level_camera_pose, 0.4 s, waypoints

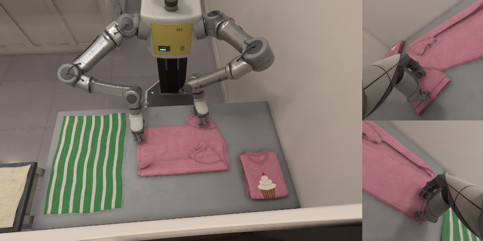R -188 1022 427, 0 100 -2, 8 -2 -100, 44, tips 14 20 134, 25 81 136, 7 81 135, -11 82 131. L 128 1021 524, 1 100 -3, -37 3 93, 49, tips 13 -18 134, 25 -83 136, 7 -83 135, -11 -84 131. Base. Camera 1844, 3 89 45, 100 -3 0
R453756357500600498508498400044t500500500i500500500m500500500r500500500 L532755381501600497463503593049t500500500i500500500m500500500r500500500 B500500500

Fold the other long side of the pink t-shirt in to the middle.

R453757357500600498508498400044 L532757381501600497463503593049
